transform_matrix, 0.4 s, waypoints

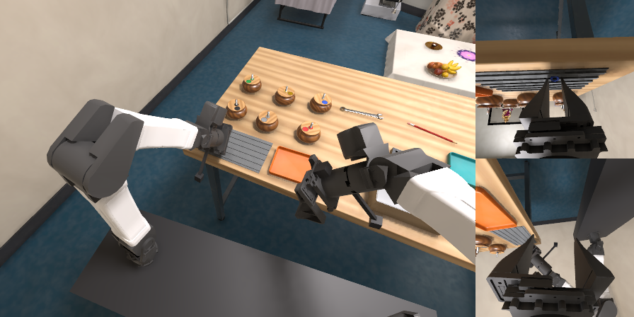R 275 -71 981, -2 64 -77, -96 20 19, 75. L 446 224 866, 65 -5 -76, 4 100 -3, 23. Camera 22 22 1495, 54 18 -83, 31 -95 0
right matrix: -0.277 -0.961 -0.020 0.275 -0.741 0.201 0.640 -0.071 -0.611 0.192 -0.768 0.981; gripper: 0.075
left matrix: -0.762 0.041 0.646 0.446 0.015 0.999 -0.046 0.224 -0.647 -0.026 -0.762 0.866; gripper: 0.023

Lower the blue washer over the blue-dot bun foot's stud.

right matrix: -0.277 -0.961 -0.019 0.276 -0.741 0.201 0.640 -0.071 -0.611 0.192 -0.768 0.981
left matrix: -0.758 0.048 0.650 0.447 0.023 0.999 -0.047 0.222 -0.651 -0.021 -0.758 0.866; gripper: 0.017
